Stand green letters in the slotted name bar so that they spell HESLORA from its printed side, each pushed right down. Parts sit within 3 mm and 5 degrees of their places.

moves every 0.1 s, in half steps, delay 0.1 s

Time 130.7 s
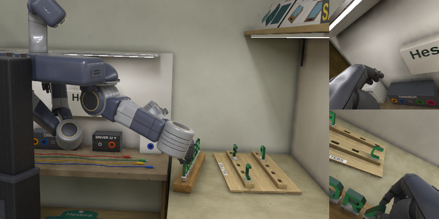C511 R523616600512598517598492480001t515535624i516558625m507544567r490542559l478540553e509573522 L381569675497592539548536420096t515512623i521394624m504394625r487393622l472396602e415590587

R498504500
R498510500e502496500
R496512499e502496500
Re500502500
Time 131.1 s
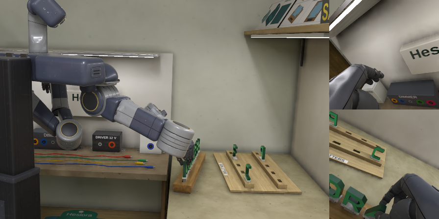C511 R523618601512598517598491481001t515535624i516557625m507544567r490542559l478540553e509572522 L381569675497592539548536420096t515512623i521394624m504394625r487393622l472396602e415590587

R498508500
hold
hold
R498498498
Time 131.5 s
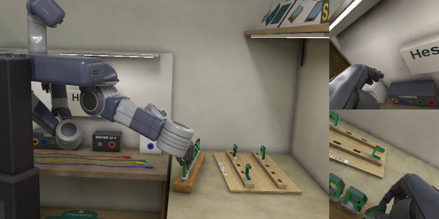C511 R523618601512598517598491481001t515535624i516557625m507544567r490542559l478540553e509573522 L381569675497592539548536420096t515512623i521394624m504394625r487393622l472396602e415590587

R498492498
R498492500
hold
hold
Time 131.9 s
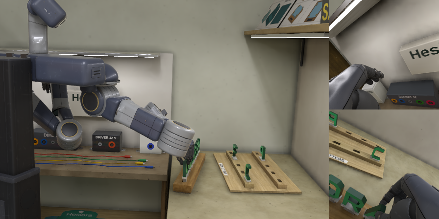C511 R523617601512598517598492480001t515535624i516558625m507544567r490542559l478540553e509572522 L381569675496592539548536420096t515512623i521394624m504394625r487393622l472396602e415590587

hold
R498498498502502502500
R500498498501504504500
R500498498503504507500
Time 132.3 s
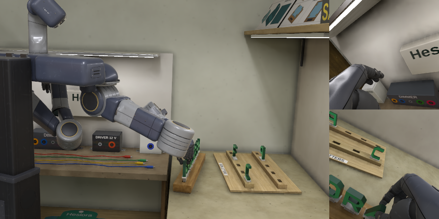C511 R523616600510598517598493479001t515535624i516558625m507544567r490542559l478540553e509573522 L381569675497592539548536420096t515512623i521394624m504394625r487393622l472396602e415590587

R498498500503504507500
R498500500501504504500
R498504500
R496508499
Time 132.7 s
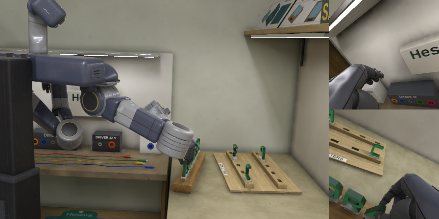C511 R523617601507598518597497477001t515535624i516558625m507544567r490542559l478540553e509574522 L381569675497592539548536420096t515512623i521394624m504394625r487393622l472396602e415590587

R497512497
hold
hold
hold
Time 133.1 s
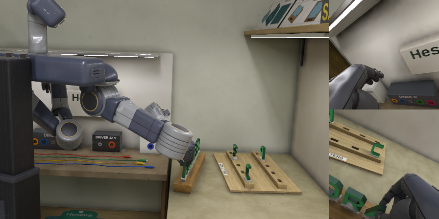C511 R523618600508598518597497477001t515535624i516558625m507544567r490542559l478540553e508574521 L381569675497592539548536420096t515512623i521394624m504394625r487393622l472396602e415590587

hold
Rt500502499i500497499
R498502500t500499500i500499500
R498500500t500498500i500502500
R498494500t500497500i500503500
R497476503t500497500i499504500
R499456514502498498500t500493500i499509500m500500502r500500502l500500501e515480516
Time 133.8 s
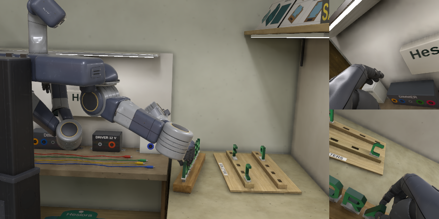C511 R523618600507598518597497477004t515533624i516559625m507544567r490542559l478540553e508574521 L381569675497592539548536420096t515512623i521394624m504394625r487393622l472396602e415590587

R505450542505494495500t500485500i499516500m500500505l500500502e528476541
R513456572506492493500t500479500i500521500m500500505e539484566
R518470594508490492500t500484500i500516500m500500505r500500502l500500502e536494580
R521482601510490490500e530494578
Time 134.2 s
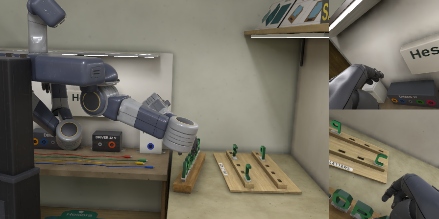C511 R525608610509597521598495480027t515518624i515575625m507544571r490542561l478540555e514571530 L381569675497592539548536420096t515512623i521394624m504394625r487393622l472396602e415590587

R519490600510488490500r500500502l500500502
R519494600510488492500r500500502
R519496600510488492500l501500502e511500570
R518496602512488490500r500500502e507496569
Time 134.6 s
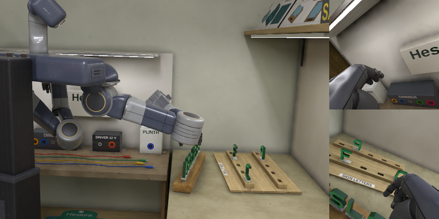C511 R531606635513595529599489489040t515509624i515584625m507544574r490542564l478540557e520570551 L381569675497592539548536420096t515512623i521394624m504394625r487393622l472396602e415590587

R518498602512488490500r500499501e504498566
R521500601510488492500r500499501l500499501e500502566
R521500601512488492500r500499501e496504563
R521500601512488492500e494500562
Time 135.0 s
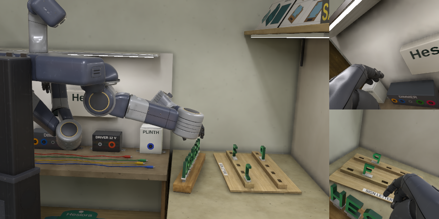C511 R535606656516592536599485496040t515509624i515584625m507544574r490541565l479540559e521570562 L381569675497592539548536420096t515512623i521394624m504394625r487393622l472396602e415590587

R521500601512486492500e492498564
R521500601512486490500m500500501e488500563
R521502601512488490500e483500566
R521502601512488492500e479500569
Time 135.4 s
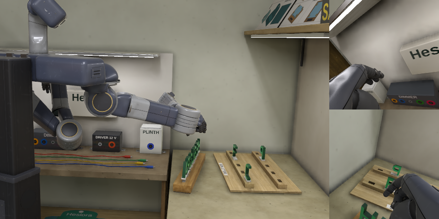C511 R541606681517587546598479505040t515509624i515584625m507544574r490541566l478539559e518569580 L381569675497592539548536420096t515512623i521394624m504394625r487393622l472396602e415590587

R521502599512486492500e475502566
R520504593511488494500e471502565
R518508576509492496500e471502559
R513510554
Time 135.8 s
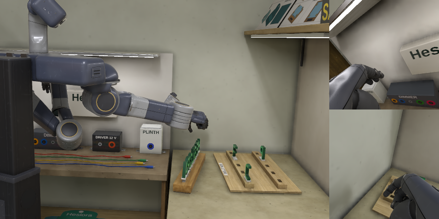C511 R545608703515583554596475512040t515509624i515584625m507544575r490541566l478539559e512569595 L381569675497592539548536420096t515512623i521394624m504394625r487393622l472396602e415590587

R507506526
hold
hold
hold
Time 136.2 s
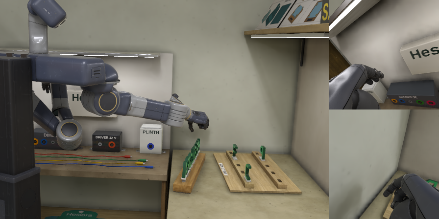C511 R547609709516582555596474512040t515509624i515584625m507544575r490541566l478539559e510569598 L381569675497592539548536420096t515512623i521394624m504394625r487393622l472396602e415590587

hold
R496498499
Rt504502501i500504500m500500501
Rt530519499i502516498m499499515r500499507l501500501
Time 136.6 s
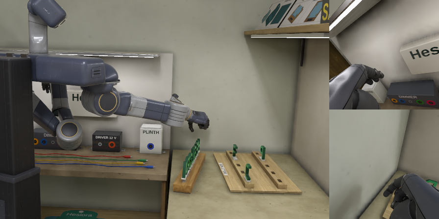C511 R547609708516582555596474512040t515509624i515584625m507544575r490541566l478539559e510569598 L381569675497592539548536420096t515512623i521394624m504394625r487393622l472396602e415590587

Rt551542487i505537490m497529545r498507532l500500517
Rt549563468i508548479m497582543r494547553l493522541
Rt519571455i509538477m499601513r490592533l480564536
Rt489557460i507522482m501575485r490593498l480577510
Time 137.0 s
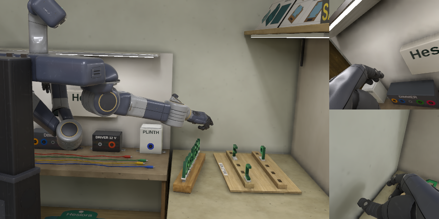C511 R547609708516582555596474512038t573560604i521629611m503596627r485564615l477548592e510569598 L381569675497592539548536420096t515512623i521394624m504394625r487393622l472396602e415590587

Rt486530479r499558477l485558486
Rt487511494i502504495m500511491l498522487
Rt493503500m500506494r503507493l502508492
R498508500t495502500m500505495l502505495
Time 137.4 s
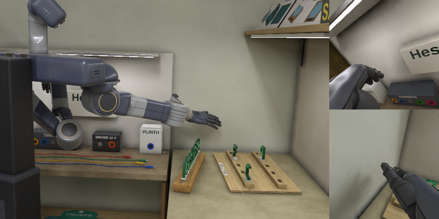C511 R547609708516582555596473512029t561602574i527643598m504649607r481642600l458618590e510569598 L381569675497592539548536420096t515512623i521394624m504394625r487393622l472396602e415590587

R498524500i500501499l501504496
R496544501
R498558502
R498558500e483522511
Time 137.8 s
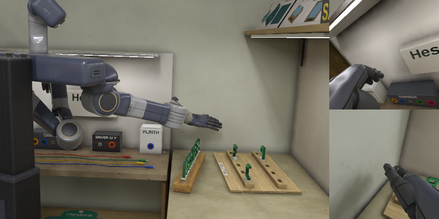C511 R547616709516582555596474512030t556604574i527644596m504654602r482645597l460623585e508574599 L381569675497592539548536420096t515512623i521394624m504394625r487393622l472396602e415590587

R498550500e486516509
R496542499e486516509
R497538497e486518507
R497538495e486518507
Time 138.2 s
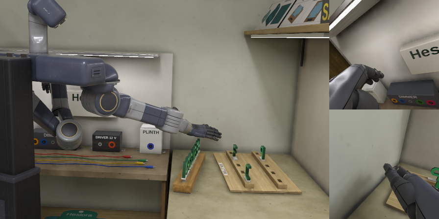C511 R547627709516582556596474512030t556604574i527644596m504654602r482645597l460623585e505577601 L381569675497592539548536420096t515512623i521394624m504394625r487393622l472396602e415590587

R495548493e484520507
R496552491
R497548493
R499542494
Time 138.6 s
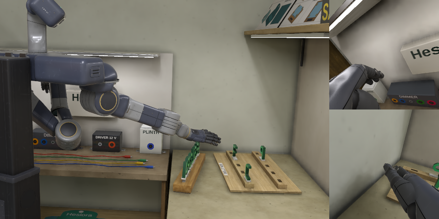C511 R546632708516584552595473514030t556604574i527644596m504654602r482645597l460623585e503579602 L380569675497592539548535420096t515512623i521394624m504394625r487393622l472396602e415590587

hold
R502520498
R502488500
R500464490
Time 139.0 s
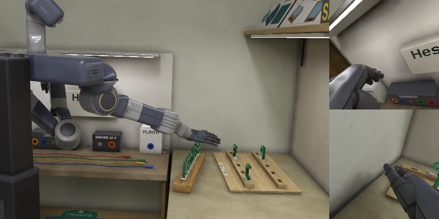C511 R546633708514585550596475515030t556604574i527644596m504654602r482645597l460623585e503578602 L381570675497592539548535420096t515512623i521394624m504394625r487393622l472396602e415590587

R495450468515506497500e536494451
R486458435e542500429
R477482409506504499500e538514410
R481508418e525520426
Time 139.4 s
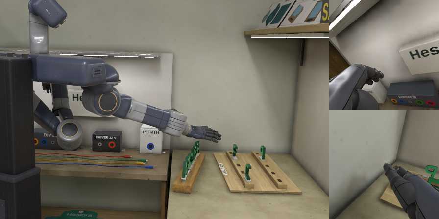C511 R545625699517582555596473510030t556604574i527644596m504654602r482645597l460623585e512579587 L381569675497592539548536420096t515512623i521394624m504394625r487393622l472396602e415590587

R491530459
R495542493
R496546501
R496546501
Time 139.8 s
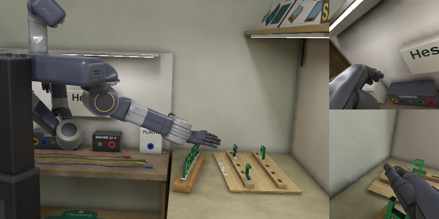C511 R543630691517581555596473509030t556604574i527644596m504654602r482645597l460623585e512582583 L381569675497592539548536420096t515512623i521394624m504394625r487393622l472396602e415590587

R498540500
R498540502
hold
R501520504
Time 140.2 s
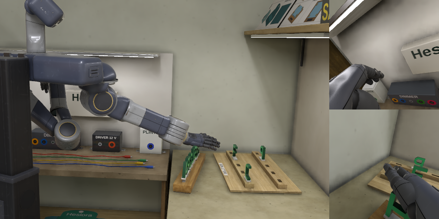C511 R543632690518584552596473511030t556604574i527644596m504654602r482645597l460623585e511583584 L380569674497592539548535420096t515512623i521394624m504394625r487393622l472396602e415590587

R501490504e505502489
R499466496e511494480
R495452478511504498500e513494468
R488460450e515500452
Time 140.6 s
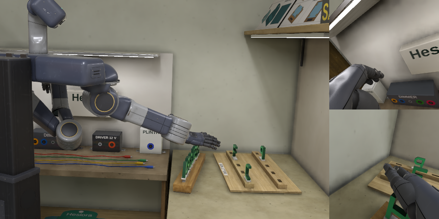C511 R543629690517583553596474510030t556604574i527644596m504654602r482645597l460623585e514581581 L382570676496592538548535419096t515512623i521394624m504394625r487393622l472396602e415590587

R482484426504504499500e513510433
R484510433
R491528467
R497540495
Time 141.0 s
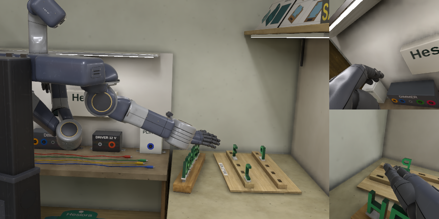C511 R541627677519581555596473506030t556604574i527644596m504654602r482645597l460623585e515584570 L381569675497592539548536420096t515512623i521394624m504394625r487393622l472396602e415590587

R500546502
R496548501e490516506
R496538501
R499540504
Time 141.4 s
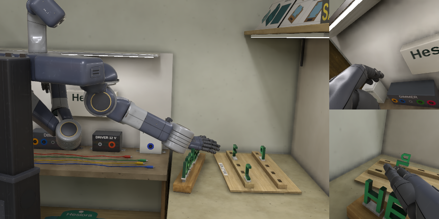C511 R540632676520583553596473508030t556604574i527644596m504654602r482645597l460623585e514585571 L380569675497592539548535420096t515512623i521394624m504394625r487393622l472396602e415590587

hold
R501520504
R501488506
R503468507
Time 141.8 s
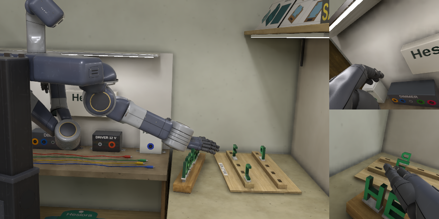C511 R540632676518585550596474509030t556604574i527644596m504654602r482645597l460623585e514584571 L380570675497592539548536420096t515512623i521394624m504394625r487393622l472396602e415590587

R501458504e506490491
R497466497
R495480497
hold
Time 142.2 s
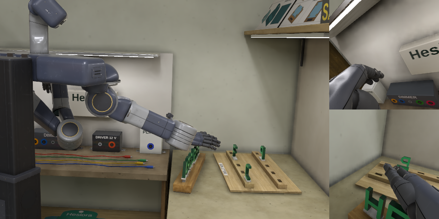C511 R541626677519582554596474507030t556604574i527644596m504654602r482645597l460623585e515583570 L381569675497592539548536420096t515512623i521394624m504394625r487393622l472396602e415590587

hold
R498500500
R494500489500502500500
R492498472500504500500
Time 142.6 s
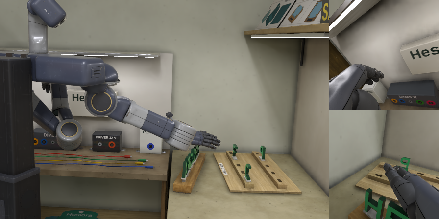C511 R541626677519582555596473506030t556604574i527644596m504654602r482645597l460623585e515583569 L381569675497592539548535420096t515512623i521394624m504394625r487393622l472396602e415590587

R489498459500504500500
R490500455500504500500e500506465
R491510465e498506473
R496526483e494512489
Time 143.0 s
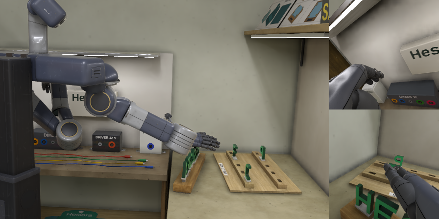C511 R539626670520581554596474504030t556604574i527644596m504654602r482645597l460623585e515584564 L381569675497592539548536420096t515512623i521394624m504394625r487393622l472396602e415590587

R495538493e492516498
R497544495e490520500
R497546495e488522499
R497538495e490520500
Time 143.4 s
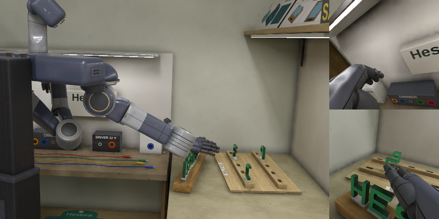C511 R539632667521582553596473504030t556604574i527644596m504654602r482645597l460623585e514587562 L381569675497592539548535420096t515512623i521394624m504394625r487393622l472396602e415590587

R498540500
R500538502
R499520504
R501490506
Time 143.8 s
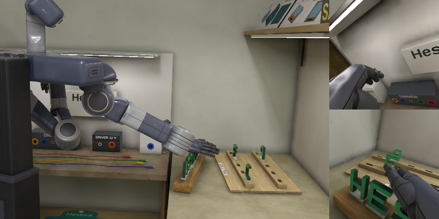C511 R538633666520585548596474506030t556604574i527644596m504654602r482645597l460623585e515586563 L380569675497592539548535420096t515512623i521394624m504394625r487393622l472396602e415590587

R499466496517504498500e498502479
R494452470e502496464
R483460437509504498500e499498438
R475484408504504499500e488508417
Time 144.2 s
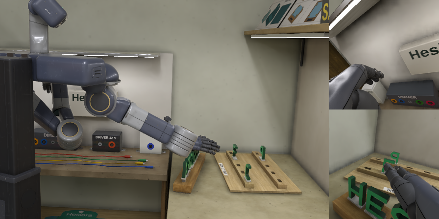C511 R538626662521582553596474503030t556604574i527644596m504654602r482645597l460623585e515585555 L381570676496592539548535420096t515512623i521394624m504394625r487393622l472396602e415590587

R481510420502504498500e483512429
R490530461
R497540493
R500546502
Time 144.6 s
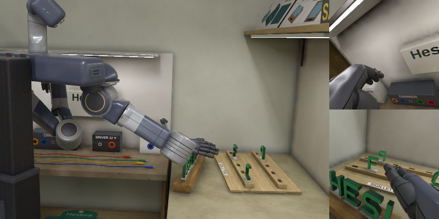C511 R535629649523581554596473500030t556604574i527644596m504654602r482645597l460623585e512588546 L381569675497592539548536420096t515512623i521394624m504394625r487393622l472396602e415590587

R497548503
R498540502
R500540502
Re491516496
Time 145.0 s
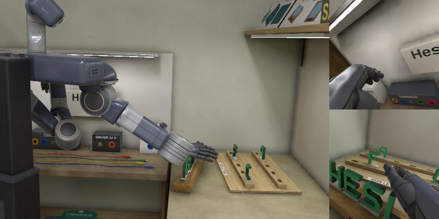C511 R535632649523584549596472502030t556604574i527644596m504654602r482645597l460623585e512588547 L380569675497592539548535420096t515512623i521394624m504394625r487393622l472396602e415590587

R503518505
R503490505
R501466496e495500478
R497454479513504497500e497492469
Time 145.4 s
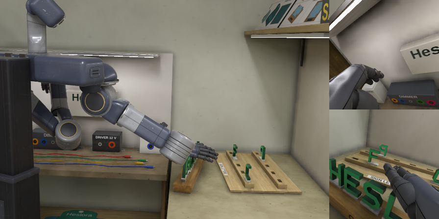C511 R535632649521585549597474502030t556604574i527644596m504654602r482645597l460623585e513587547 L381570675497592539548536420096t515512623i521394624m504394625r487393622l472396602e415590587

R488462452509504498500e492490451
R481484428504504499500e481496430
R484508435e477502439
R493528468
